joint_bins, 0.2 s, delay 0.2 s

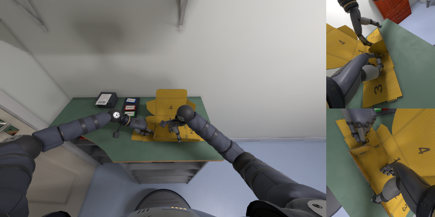R joints 32 22 -45 110 33 -101 30, 443 -86 891, -34 -14 -93, 86 35 -36, 85, tips 15 -4 124, 21 96 125, 4 95 125, -13 96 122, -27 97 106. L joints 59 44 -85 90 108 -44 -63, 482 102 850, 1 -14 -99, -3 99 -14, 0, tips 33 -78 95, 29 -111 121, 6 -40 64, -10 -38 59, -22 -37 54. Torso joints 751. Base. Head -2 47. Camera 127 -3 1463, 68 -3 -73, -4 -100 0

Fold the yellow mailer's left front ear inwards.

126 128 127 123 126 134 126 197 128 128 128 128 128 128 128 128 128 128 128 128 128 128 128 128 127 128 126 129 127 127 0 128 128 128 129 128 129 128 128 128 128 128 128 128 128 128 128 128 128 128 128 128
